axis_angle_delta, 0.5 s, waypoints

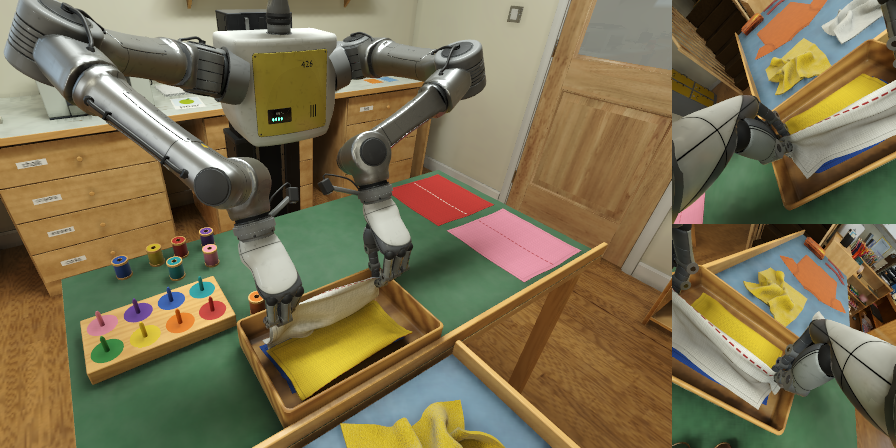R 654 -298 871, -12 0 -99, 99 1 -12, 0, tips 17 43 133, 26 52 135, 6 52 136, -11 51 131. L 653 -94 871, -12 0 -99, -99 -1 12, 0, tips 19 -53 132, 25 -68 133, 6 -57 138, -11 -58 131. Base. Camera 1088 -484 1360, -70 47 -55, 54 84 4

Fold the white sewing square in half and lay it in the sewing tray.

right position: 2.0 -0.1 -1.2; rotation: 0.06 0.97 -0.23 1.6; thumb: 0.4 3.5 -1.9; index: -0.8 -2.3 -1.2; middle: 0.0 -1.2 -0.7; ring: 0.0 0.0 0.0
left position: 2.0 0.1 -1.2; rotation: 0.17 0.99 0.02 1.3; gripper: 0.1; thumb: 0.4 -3.1 -2.0; index: -0.2 1.5 -0.5; middle: -0.1 1.9 -1.0; ring: 0.0 -0.1 0.0
base: 0.0 0.0 0.0
